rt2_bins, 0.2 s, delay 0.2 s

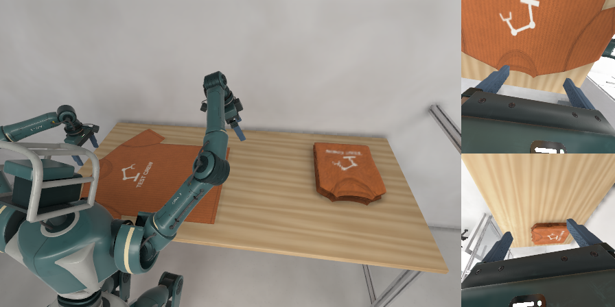R 484 -458 1164, 10 -37 -92, 96 26 0, 110. L 435 222 998, 0 0 -100, -100 1 0, 110. Base. Camera -308 -576 1751, 73 15 -67, 17 -99 -4

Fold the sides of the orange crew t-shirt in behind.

0 124 133 115 133 129 127 15 125 130 123 128 128 130 14 128 128 128
